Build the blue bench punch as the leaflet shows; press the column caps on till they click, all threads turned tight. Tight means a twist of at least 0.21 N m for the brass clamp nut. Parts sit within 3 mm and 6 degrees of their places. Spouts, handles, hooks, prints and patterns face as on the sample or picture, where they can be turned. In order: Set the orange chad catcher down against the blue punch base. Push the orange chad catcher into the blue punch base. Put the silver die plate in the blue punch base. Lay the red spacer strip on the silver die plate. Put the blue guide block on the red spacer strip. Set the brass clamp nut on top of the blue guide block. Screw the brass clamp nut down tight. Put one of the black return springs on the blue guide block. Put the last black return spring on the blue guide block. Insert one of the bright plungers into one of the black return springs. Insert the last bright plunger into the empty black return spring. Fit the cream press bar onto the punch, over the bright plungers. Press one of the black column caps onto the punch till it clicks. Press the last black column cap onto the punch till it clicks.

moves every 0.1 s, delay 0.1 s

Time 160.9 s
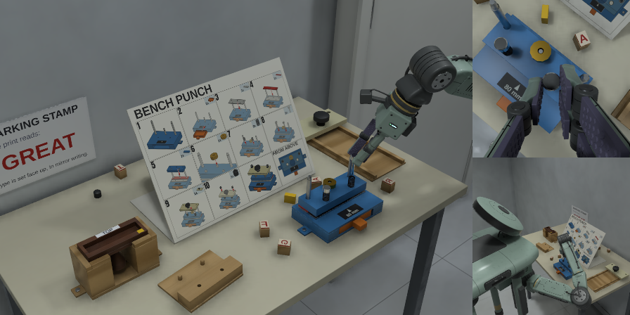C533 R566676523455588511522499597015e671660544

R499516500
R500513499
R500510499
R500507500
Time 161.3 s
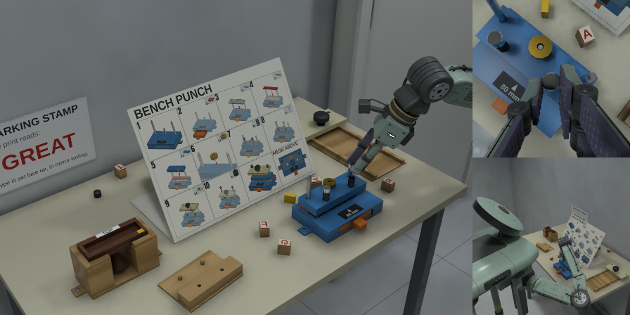C533 R566682522454588511522499598015e672664543

R500504501
hold
hold
hold
R500505500
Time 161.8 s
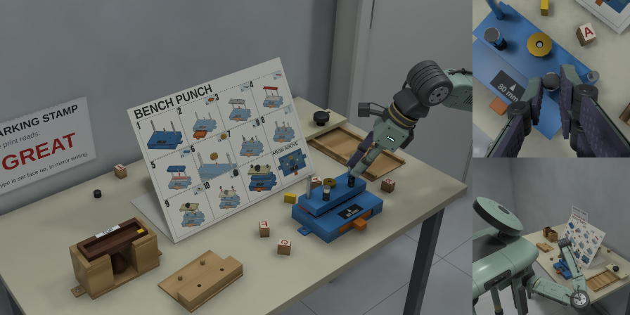C533 R566683523455588511522499597015e672665543

R500510500
R500512500e504505498
R500509500500500500510
R500505500500500500508
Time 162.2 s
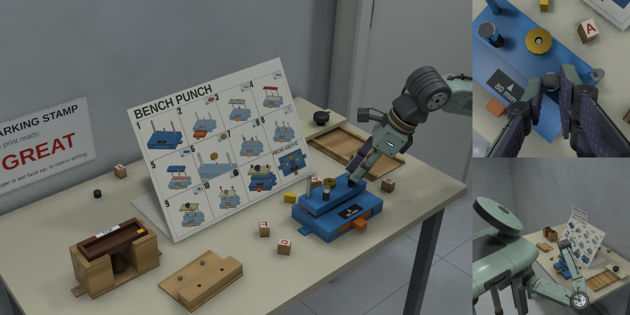C533 R566687523454588511522499597016e673667543

hold
hold
hold
hold
R500493500
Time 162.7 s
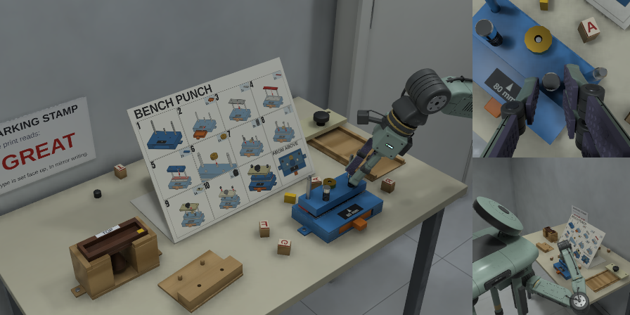C533 R566688523455588511522499597024e673667542

R500484500
R500471501500501500500
R499463505499504500540
R498470517498512498540e493470503
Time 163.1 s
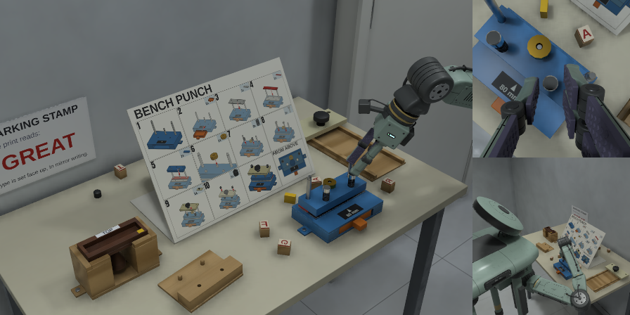C533 R566679523455588512523499597024e672664543

R496482530496521497540e491471502
R495492542495529495540e488472502
R494496548494534495540e484473502
R493498550494537494539e481474503
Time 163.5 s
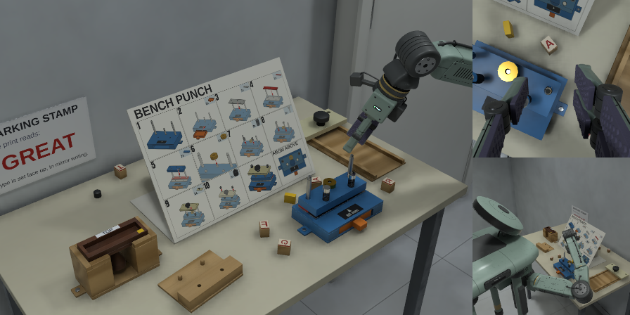C533 R564672536464591519553503585049e668652544

R493499551494538494500e477475503
R494502550494537495500e475481503
R494504551494537496500e474485503
R494506550494537497500e473490503
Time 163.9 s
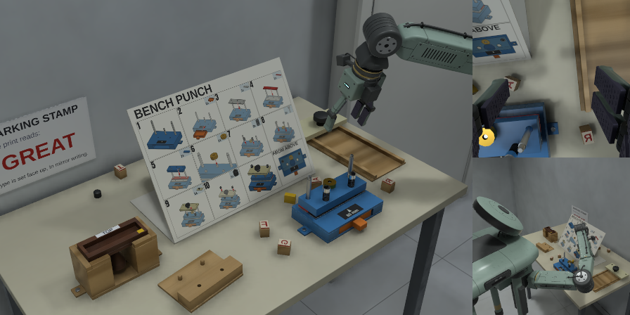C533 R562672557483596524588504547084e659642546

R494508550494537498500e472493503
R493511548493537500500
R493513548493537501500
R493516548493537501500
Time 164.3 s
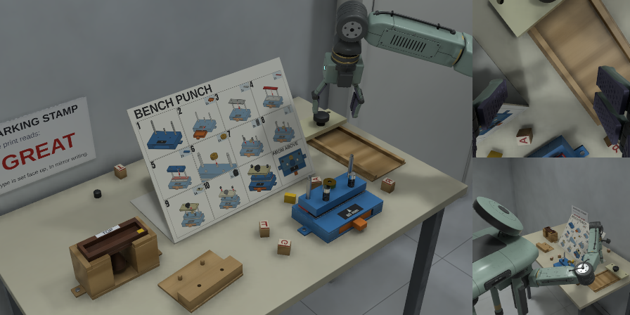C533 R559676577497598518600504496084e647640547

R493517548493537502500e468506502
R493518546493536503500e466506501
R494517546493536503500e463507499
R494516539494531502500
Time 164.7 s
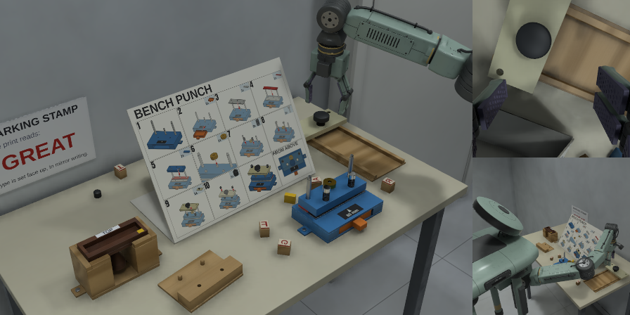C533 R556682596501600507584503446084e634642548

R495514532496525502500
R496513520498516501500
R498512511500508501500
R499509505
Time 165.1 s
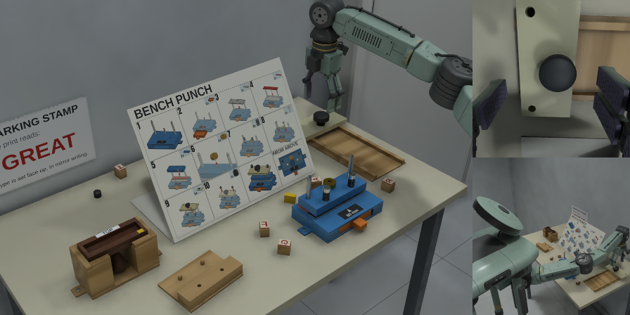C533 R555687607500600500563499423084e619645547

hold
R500501500500500500500
hold
hold
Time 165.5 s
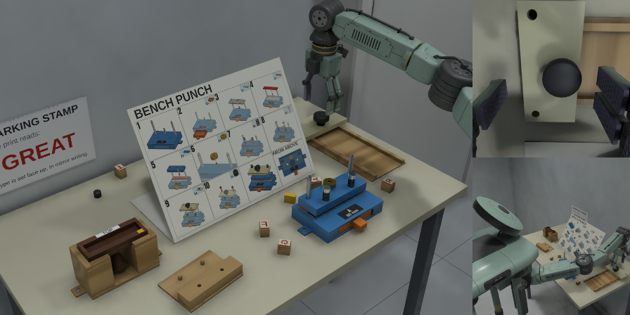C533 R555689608500600500563500422084e619646547

R500505500
R500511500
R499519500
R499523500
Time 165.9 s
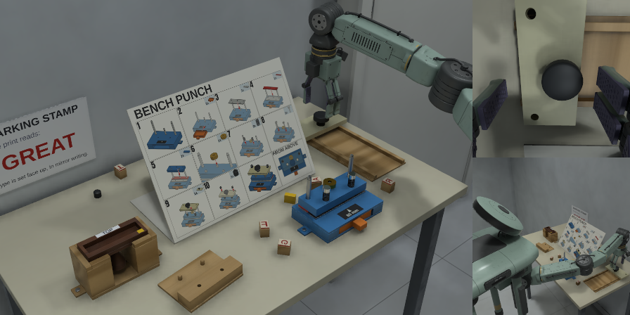C533 R555692608500600500563500422084e619647547

R500521500
R500516500
R500513500
R500512500
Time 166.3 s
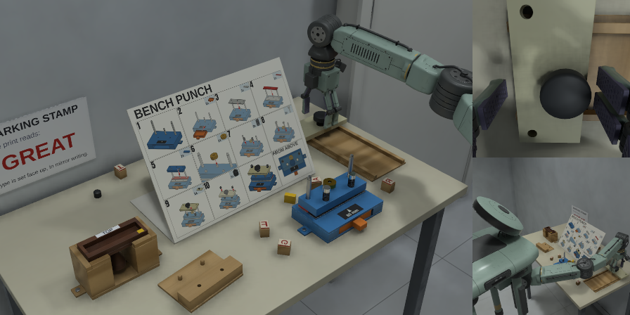C533 R554700608500600500563500422084e621652548

R500511500e501502501
R500509500
hold
R500501500
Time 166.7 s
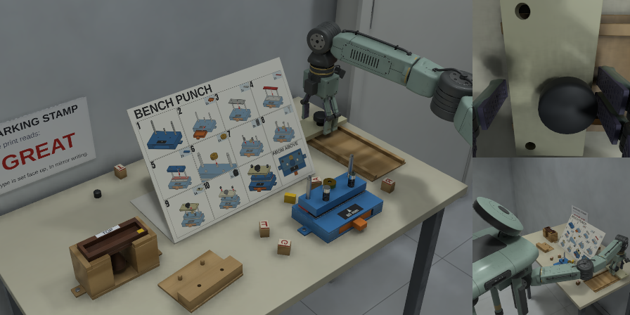C533 R554704608500600500563500422084e621653548

hold
R500500500500500500479
hold
hold
hold
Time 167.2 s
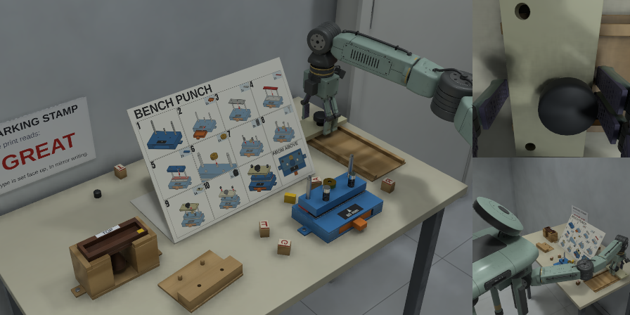C533 R554704608500600500563500422079e622654548

hold
hold
hold
hold
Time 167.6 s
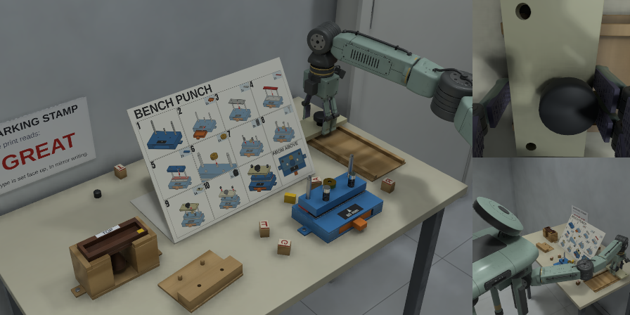C533 R554704608500600500563500422074e622654548

hold
hold
R500493500
R500484500
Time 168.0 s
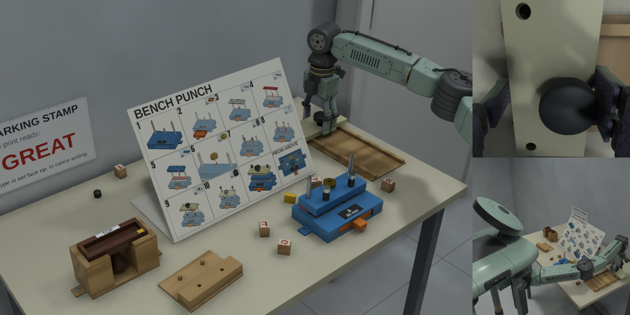C533 R554704608500600500563500422073e622654548

R500468500
R501455497
R505453488
R510461477e525482501
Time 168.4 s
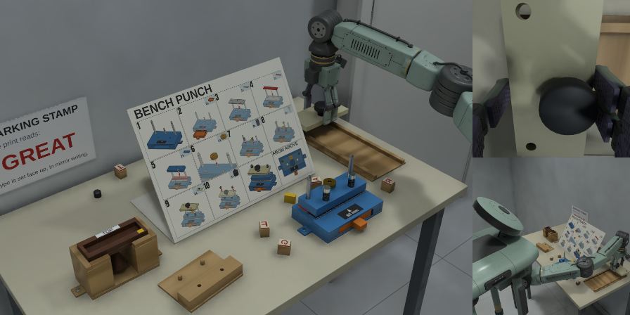C533 R555693607500600500563500422073e620649547

R516473464e542488503
R519481453e550485501
R518489447e545486499
R514489445e539487496
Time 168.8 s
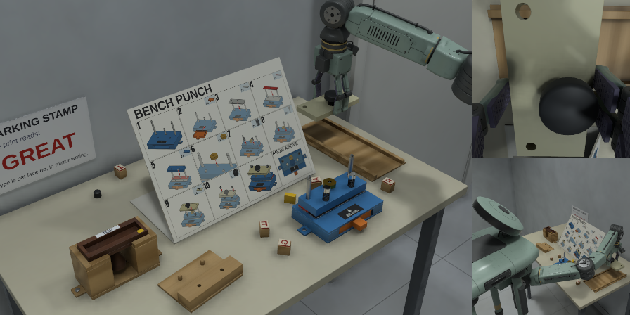C533 R560681594500600502563501422073e635643548

R507489444e528491496
R502489442e518493497
R497489442e510493497
R495489443e504491497
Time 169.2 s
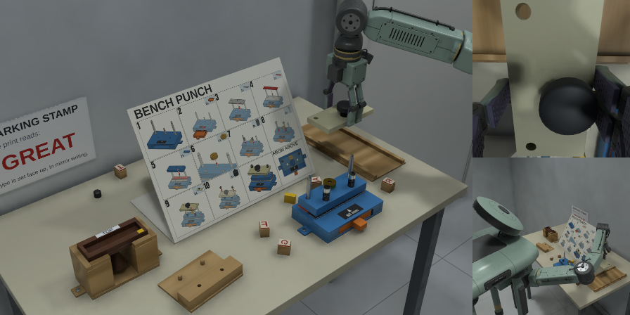C533 R563677572500600501563501422073e648638547

R492489444499501500500e498492498
R490489444e494491498
R489490444e490490498
R488489444e486489498
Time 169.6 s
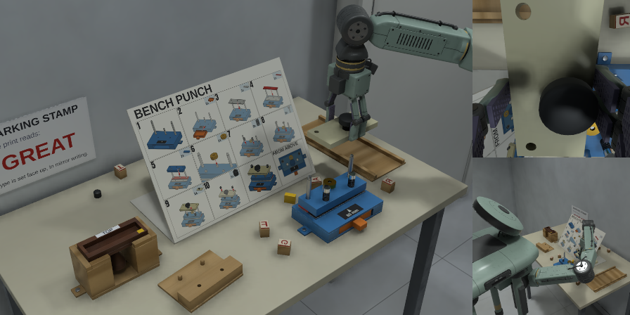C533 R561673549500600501562501421073e648635546

R488489444e483487497
R489491448e482488497
R491498457e484492498
R493506469e488497499
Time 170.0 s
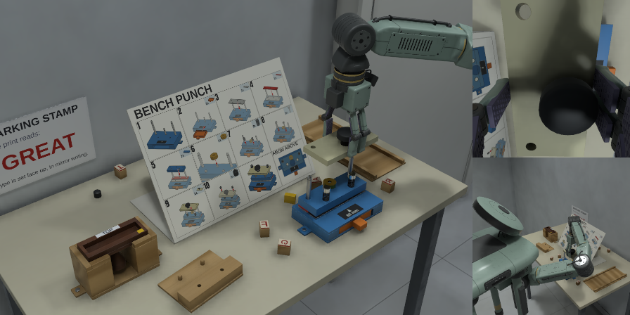C533 R556670527500600501562501421073e642630544

R496513483e494503501
R498514493e498506502
R499509498499500500500e500505502
Re500502501
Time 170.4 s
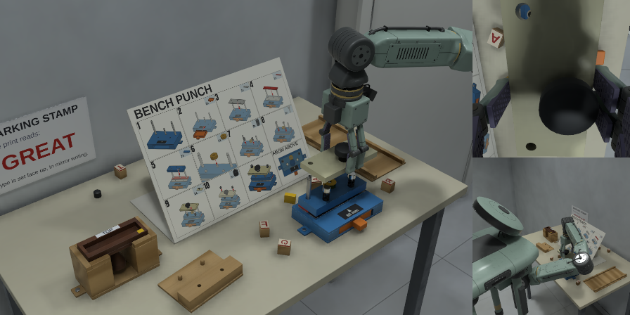C533 R554674519500600501562501421073e639630545

hold
hold
R500504500
R500509500
